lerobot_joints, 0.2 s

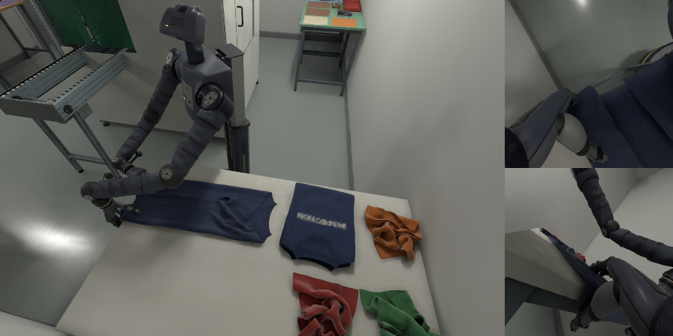R joints 38 4 -52 51 120 -79 -103, 426 118 808, -32 67 -67, -29 60 74, 96, tips 15 -12 123, 21 106 124, 4 106 126, -13 107 122, -28 104 102. L joints 60 24 -64 56 59 -96 -7, 554 246 811, -61 42 -67, -55 37 74, 96, tips 15 12 123, 21 -104 125, 4 -106 126, -13 -107 122, -28 -105 102. Torso joints 703. Base. Camera 382 1002 1767, -34 -56 -75, -85 52 -1
{"right_j1.pos": 37.9, "right_j2.pos": 4.0, "right_j3.pos": -51.7, "right_j4.pos": 50.7, "right_j5.pos": 119.6, "right_j6.pos": -79.4, "right_j7.pos": -103.2, "right_grip.pos": 100, "right_thumb_x.pos": 14.9, "right_thumb_y.pos": -11.8, "right_thumb_z.pos": 123.1, "right_index_x.pos": 21.0, "right_index_y.pos": 105.9, "right_index_z.pos": 124.2, "right_middle_x.pos": 3.7, "right_middle_y.pos": 105.8, "right_middle_z.pos": 125.6, "right_ring_x.pos": -12.9, "right_ring_y.pos": 107.1, "right_ring_z.pos": 122.0, "right_little_x.pos": -28.0, "right_little_y.pos": 104.4, "right_little_z.pos": 102.2, "left_j1.pos": 60.2, "left_j2.pos": 23.7, "left_j3.pos": -64.3, "left_j4.pos": 55.9, "left_j5.pos": 59.2, "left_j6.pos": -95.7, "left_j7.pos": -6.9, "left_grip.pos": 100, "left_thumb_x.pos": 15.0, "left_thumb_y.pos": 11.9, "left_thumb_z.pos": 122.7, "left_index_x.pos": 21.1, "left_index_y.pos": -104.4, "left_index_z.pos": 124.7, "left_middle_x.pos": 3.6, "left_middle_y.pos": -106.4, "left_middle_z.pos": 125.6, "left_ring_x.pos": -12.8, "left_ring_y.pos": -106.7, "left_ring_z.pos": 122.0, "left_little_x.pos": -27.7, "left_little_y.pos": -104.6, "left_little_z.pos": 102.0, "t1.pos": 703.3, "forward.pos": 0.0, "left.pos": 0.0, "turn_left.pos": 0.0}

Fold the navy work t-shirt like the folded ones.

{"right_j1.pos": 37.9, "right_j2.pos": 4.7, "right_j3.pos": -51.5, "right_j4.pos": 53.1, "right_j5.pos": 119.4, "right_j6.pos": -78.8, "right_j7.pos": -101.4, "right_grip.pos": 100, "right_thumb_x.pos": 14.8, "right_thumb_y.pos": -12.1, "right_thumb_z.pos": 123.4, "right_index_x.pos": 20.9, "right_index_y.pos": 106.1, "right_index_z.pos": 124.2, "right_middle_x.pos": 3.8, "right_middle_y.pos": 105.6, "right_middle_z.pos": 125.5, "right_ring_x.pos": -12.9, "right_ring_y.pos": 107.1, "right_ring_z.pos": 122.0, "right_little_x.pos": -28.1, "right_little_y.pos": 104.2, "right_little_z.pos": 102.4, "left_j1.pos": 60.7, "left_j2.pos": 24.2, "left_j3.pos": -64.0, "left_j4.pos": 57.1, "left_j5.pos": 59.4, "left_j6.pos": -96.8, "left_j7.pos": -6.5, "left_grip.pos": 100, "left_thumb_x.pos": 15.0, "left_thumb_y.pos": 11.5, "left_thumb_z.pos": 123.0, "left_index_x.pos": 21.1, "left_index_y.pos": -105.5, "left_index_z.pos": 124.6, "left_middle_x.pos": 3.7, "left_middle_y.pos": -105.9, "left_middle_z.pos": 125.5, "left_ring_x.pos": -12.8, "left_ring_y.pos": -106.9, "left_ring_z.pos": 122.0, "left_little_x.pos": -27.6, "left_little_y.pos": -104.8, "left_little_z.pos": 101.9, "t1.pos": 703.3, "forward.pos": 0.0, "left.pos": 0.0, "turn_left.pos": 0.0}
